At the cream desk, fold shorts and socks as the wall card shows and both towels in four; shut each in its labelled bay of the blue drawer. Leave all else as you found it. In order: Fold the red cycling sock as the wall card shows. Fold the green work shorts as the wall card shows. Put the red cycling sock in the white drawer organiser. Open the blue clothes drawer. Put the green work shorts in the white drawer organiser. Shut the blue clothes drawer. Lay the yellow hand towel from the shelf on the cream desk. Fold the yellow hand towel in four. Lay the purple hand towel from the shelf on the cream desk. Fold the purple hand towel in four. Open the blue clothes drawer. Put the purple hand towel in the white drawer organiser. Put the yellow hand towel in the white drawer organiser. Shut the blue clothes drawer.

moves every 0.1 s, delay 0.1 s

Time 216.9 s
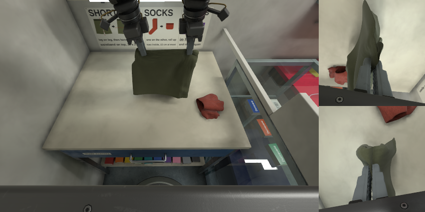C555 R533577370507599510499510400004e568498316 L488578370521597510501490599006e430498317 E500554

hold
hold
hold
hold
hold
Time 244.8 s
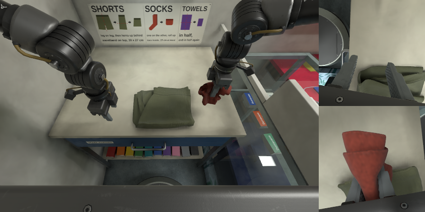C555 R560611346500600498491498400018e607517316 L456613323500600508510492599050e407507317 E500554

B493500500
B492500499
B491500499
B490500499
B489500499
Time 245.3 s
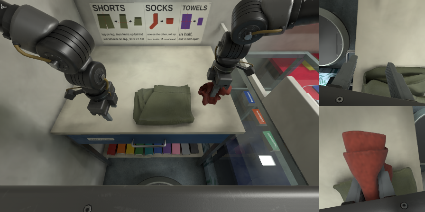C555 R560611346500600498491498400018e607517316 L456613323500600509510492599050e407507317 E500554

B489500499
B490500500
B490500500
B491500500
B492500500
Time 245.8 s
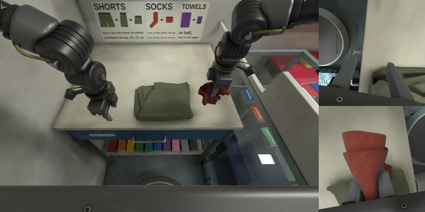C555 R560611346500600498491498400018e607517316 L456613323500600509510491599050e407507317 E500554

B493500500
B494500501
B495500500
hold
hold
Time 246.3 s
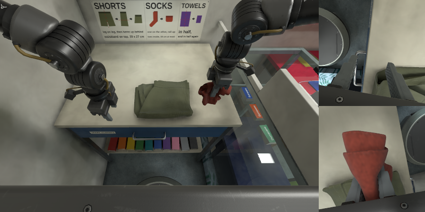C555 R560611346500600498491498400018e607517316 L456613323500600509510491599050e407507318 E500554

B499500501
B497500502
B496500501
B494500500
B493500500
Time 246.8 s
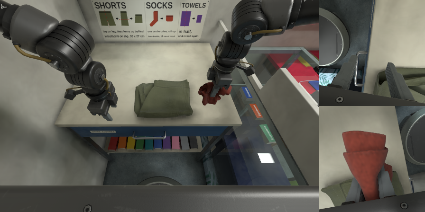C555 R560611346500600498491498400018e607517316 L456613323500600509510492599050e407507317 E500554

B491500500
B491500499
B490500499
B489500499
B489500500
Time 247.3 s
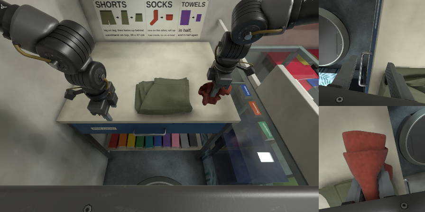C555 R560611346500600498491498400018e607517316 L456613323500600509510492599050e407507317 E500554

B489500500
B490500500
B491500500
B492500500
B493500500
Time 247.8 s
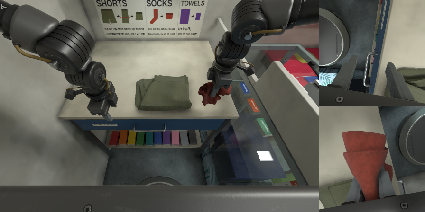C555 R560611346500600498491498400018e607517317 L456613323500600509510491599050e407507318 E500554

B494500500
B496500500
hold
B499500501
B498500501
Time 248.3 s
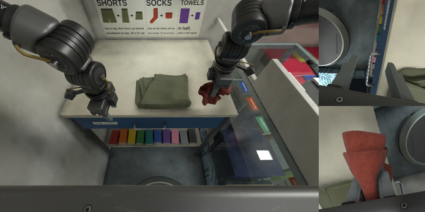C555 R560611346500600498491498400018e607517316 L456613323500600509510491599050e407507317 E500554

B497500501
B496500500
B494500500
B492500500
B491500500
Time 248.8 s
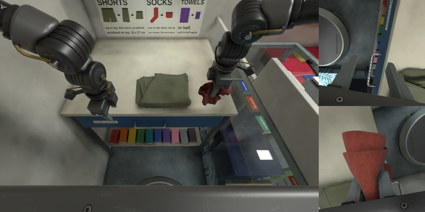C555 R560611346500600498491498400018e607517316 L456613323500600509510492599050e407507318 E500554

B490500500
B490500500
B489500500
B490500500
B489500500
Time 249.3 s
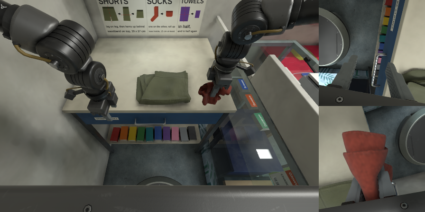C555 R560611346500600498491498400018e607517317 L456613323500600509510491599050e407507318 E500554

B490500500
B491500500
B492500500
B493500500
B495500500
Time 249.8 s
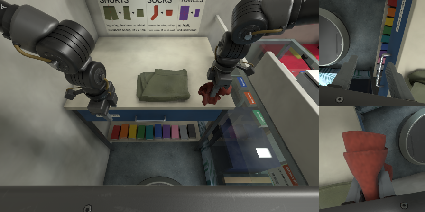C555 R560611346500600498491498400018e607517316 L456613323500600509510491599050e407507317 E500554

B497500500
hold
B499500500
B498500500
B496500500
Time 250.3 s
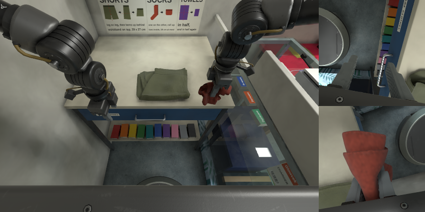C555 R560611346500600498491498400018e607517316 L456613323500600508510492599050e407507317 E500554

B495500501
B494500500
B492500500
B491500500
B490500500
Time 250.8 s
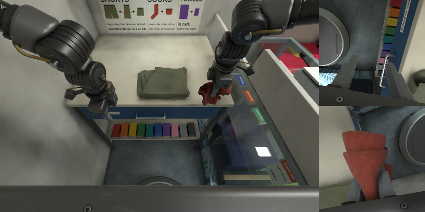C555 R560611346500600498491498400018e607517317 L456613323500600509510492599050e407507318 E500554

B490500500
B489500500
B489500500
B489500500
B491500500
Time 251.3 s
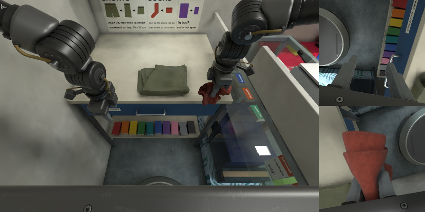C555 R560611346500600498491498400018e607517317 L456613323500600509510491599050e407507318 E500554

B492500500
B493500500
B493500500
B495500500
B497500500
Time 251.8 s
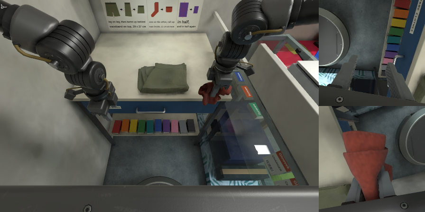C555 R560611346500600498491498400018e607517317 L456613323500600509510491599050e407507318 E500554

hold
B499500500
B498500500
B496500501
B494500501
